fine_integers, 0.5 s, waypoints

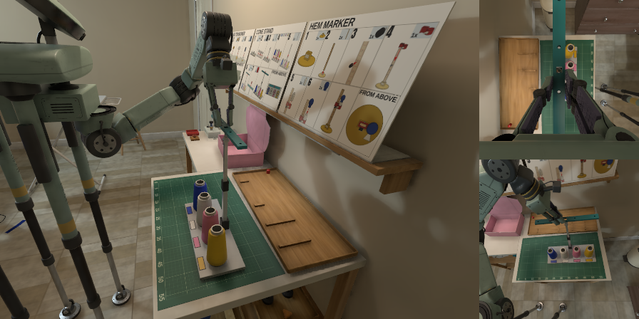R 599 -284 368, 0 -38 -93, -100 -1 0, 21. Base. Camera 442 -892 549, 29 85 -43, 95 -31 4
59933,-28410,36823,20164,-19993,3935,2109,0,0,0

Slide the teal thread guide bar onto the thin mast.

59848,-28525,35413,20165,-19991,3941,31,-7,-4,0
